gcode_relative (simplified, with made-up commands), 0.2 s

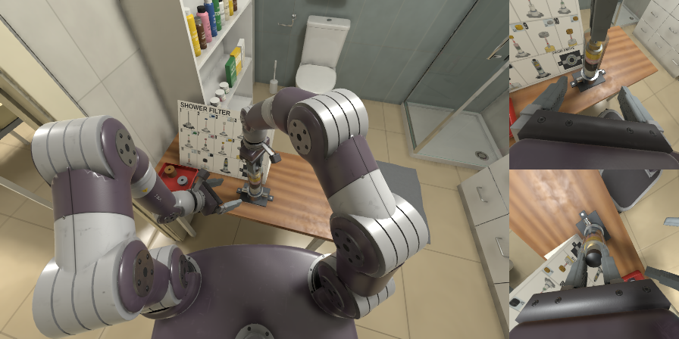R 427 -2 219, 0 0 -100, -79 61 0, 29. L 337 89 194, 51 -61 -61, -77 -64 0, 94. Base. Head 0 56. Camera 13 0 816, 56 0 -83, 0 -100 0

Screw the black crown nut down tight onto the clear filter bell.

T1 G91 G1 X0.4 Y-0.2 Z-0.1 A0.2 B-0.1 C-25.8 S0.7
